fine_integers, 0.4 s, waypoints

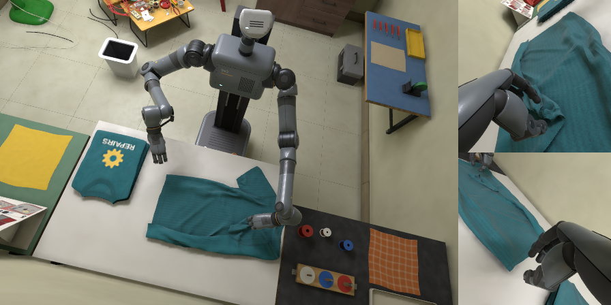R 545 -248 146, 17 8 -98, 88 43 18, 23, tips 16 27 124, 25 67 125, 6 67 125, -14 67 121. L 717 268 67, 4 -7 -100, -40 91 -8, 18, tips 17 -22 123, 26 -69 125, 6 -44 75, -13 -40 67. Base. Camera 941 26 1324, -40 2 -92, -24 96 13
54522,-24773,14574,16033,25770,2408,2321,1637,2696,12362,2529,6661,12482,560,6672,12465,-1433,6660,12105,71651,26775,6651,-6356,30533,-1197,1766,1695,-2245,12337,2557,-6950,12480,560,-4372,7524,-1312,-4044,6686,0,0,0

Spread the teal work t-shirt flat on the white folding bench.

54516,-24726,14532,16121,25717,2405,2249,1649,2704,12363,2482,6589,12529,560,6609,12504,-1430,6626,12050,71626,26596,5676,-6461,30480,-1089,1701,1704,-2254,12345,2521,-6966,12447,560,-4438,7475,-1302,-4042,6615,-71,0,-2
